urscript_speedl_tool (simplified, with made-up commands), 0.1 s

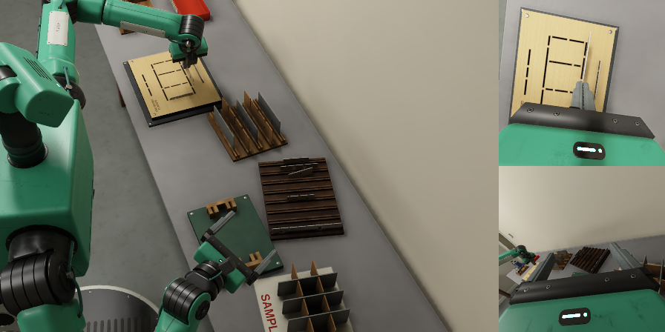R 12 1108 789, 59 10 80, 74 33 -58, 110. L -189 1316 1610, -15 91 39, 94 0 35, 1. Base. Camera 1399, 1 75 67, 100 -1 0

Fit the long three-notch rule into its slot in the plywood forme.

right: speedl(in_tool([0.000, 0.000, 0.000, 0.00, 0.00, 0.00]), a=5)
right: rq_move(0)
left: speedl(in_tool([-0.019, -0.006, 0.046, 0.00, 0.00, 0.00]), a=5)
left: rq_move(255)
set_base([0.000, 0.000, 0.00])
